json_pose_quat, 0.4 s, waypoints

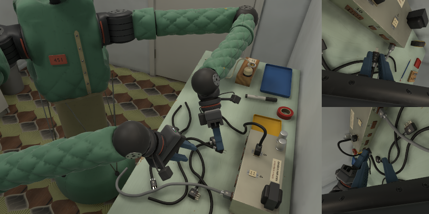R 762 249 162, -5 77 -64, 10 -63 -77, 32. L 733 381 105, 63 1 -78, 71 -42 56, 15. Camera 1188 -6 771, -69 28 -66, 37 93 1
{"right": {"position": [0.762, 0.249, 0.162], "rotation": [0.426, -0.903, -0.054, 0.001], "gripper": 0.032}, "left": {"position": [0.733, 0.381, 0.105], "rotation": [0.175, 0.794, 0.510, 0.281], "gripper": 0.015}}

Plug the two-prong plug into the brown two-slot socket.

{"right": {"position": [0.775, 0.233, 0.165], "rotation": [0.328, -0.932, -0.120, -0.092]}, "left": {"position": [0.743, 0.388, 0.089], "rotation": [0.041, 0.848, 0.450, 0.279], "gripper": 0.000}}
